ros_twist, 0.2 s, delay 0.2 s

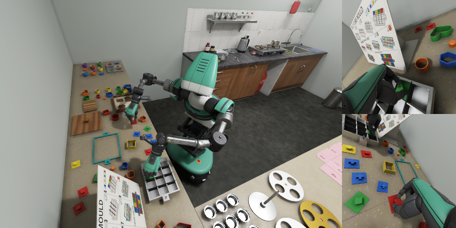R 553 -261 74, -1 0 -100, 96 29 -1, 7, tips 16 31 124, 15 63 125, 6 45 63, -10 43 56, -22 42 51. L 744 118 44, 2 -1 -100, -94 -33 -2, 6, tips 15 -31 124, 16 -59 126, 7 -45 63, -10 -42 56, -22 -42 51. Base. Camera 1028 467 854, -60 -48 -64, -67 74 7

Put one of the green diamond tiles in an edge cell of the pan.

right_twist: {linear: {x: 0.000, y: 0.000, z: 0.000}, angular: {x: 0.00, y: 0.00, z: 0.00}}
right_gripper: {position: 0.000}
right_thumb: {thumb_x: 0.000, thumb_y: 0.000, thumb_z: 0.000}
right_index: {index_x: 0.000, index_y: 0.000, index_z: 0.000}
right_middle: {middle_x: 0.000, middle_y: 0.000, middle_z: 0.000}
right_ring: {ring_x: 0.000, ring_y: 0.000, ring_z: 0.000}
right_little: {little_x: 0.000, little_y: 0.000, little_z: 0.000}
left_twist: {linear: {x: 0.000, y: 0.000, z: -0.023}, angular: {x: 0.00, y: 0.00, z: 0.00}}
left_gripper: {position: 0.000}
left_thumb: {thumb_x: 0.000, thumb_y: 0.000, thumb_z: 0.000}
left_index: {index_x: 0.000, index_y: 0.000, index_z: 0.000}
left_middle: {middle_x: 0.000, middle_y: 0.000, middle_z: 0.000}
left_ring: {ring_x: 0.000, ring_y: 0.000, ring_z: 0.000}
left_little: {little_x: 0.000, little_y: 0.000, little_z: 0.000}
cmd_vel: {linear: {x: 0.000, y: 0.000}, angular: {z: 0.00}}
